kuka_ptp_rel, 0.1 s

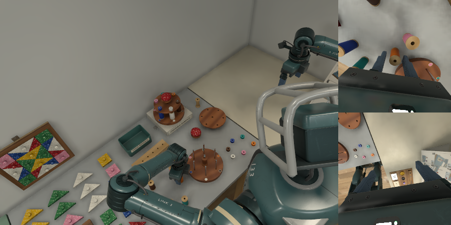R joints 31 102 -10 119 -70 103 -153, 302 -419 304, 0 0 -100, 0 -100 0, 110. L joints 100 31 -126 111 -93 58 -72, 398 132 42, 1 1 -100, 50 -87 -1, 44. Torso joints 377. Base. Camera -31 387 1089, 55 -33 -77, -63 -77 -12

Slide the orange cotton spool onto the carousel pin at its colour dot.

L: GRIP(20.4)
